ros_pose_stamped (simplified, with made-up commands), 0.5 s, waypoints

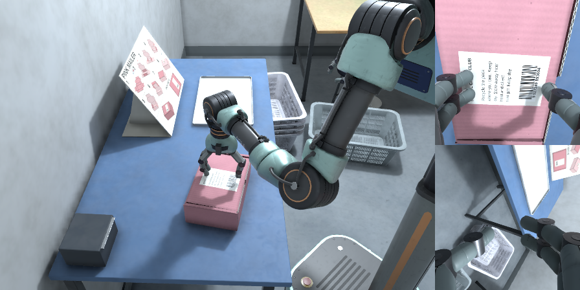R 401 -228 188, 72 26 -64, 61 22 77, 30, tips 0 -24 146, 12 23 147, -12 23 147. L 375 364 108, -1 0 -100, -82 -57 1, 78, tips 0 48 146, 12 -47 147, -12 -46 147. Base. Camera -208 881 877, 58 -50 -65, -67 -74 -2
right_pose: {position: {x: 0.4012, y: -0.2284, z: 0.1884}, orientation: {x: 0.521, y: 0.742, z: 0.346, w: 0.242}}
right_gripper: {position: 0.0297}
right_thumb: {thumb_x: 0.0000, thumb_y: -0.0239, thumb_z: 0.1455}
right_index: {index_x: 0.0115, index_y: 0.0227, index_z: 0.1471}
right_middle: {middle_x: -0.0115, middle_y: 0.0230, middle_z: 0.1468}
left_pose: {position: {x: 0.3746, y: 0.3642, z: 0.1083}, orientation: {x: 0.885, y: -0.465, z: -0.002, w: 0.003}}
left_gripper: {position: 0.0777}
left_thumb: {thumb_x: 0.0000, thumb_y: 0.0484, thumb_z: 0.1458}
left_index: {index_x: 0.0115, index_y: -0.0468, index_z: 0.1466}
left_middle: {middle_x: -0.0115, middle_y: -0.0459, middle_z: 0.1465}
base: {forward: 0.0000, left: 0.0000, turn_left: 0.000}

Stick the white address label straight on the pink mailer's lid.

right_pose: {position: {x: 0.4013, y: -0.2286, z: 0.1882}, orientation: {x: 0.521, y: 0.742, z: 0.346, w: 0.242}}
right_thumb: {thumb_x: 0.0000, thumb_y: -0.0240, thumb_z: 0.1449}
right_index: {index_x: 0.0115, index_y: 0.0228, index_z: 0.1470}
right_middle: {middle_x: -0.0115, middle_y: 0.0232, middle_z: 0.1470}
left_pose: {position: {x: 0.3795, y: 0.3674, z: 0.0947}, orientation: {x: 0.885, y: -0.465, z: -0.002, w: 0.001}}
left_gripper: {position: 0.0779}
left_thumb: {thumb_x: 0.0000, thumb_y: 0.0488, thumb_z: 0.1451}
left_index: {index_x: 0.0115, index_y: -0.0467, index_z: 0.1466}
left_middle: {middle_x: -0.0115, middle_y: -0.0465, middle_z: 0.1465}
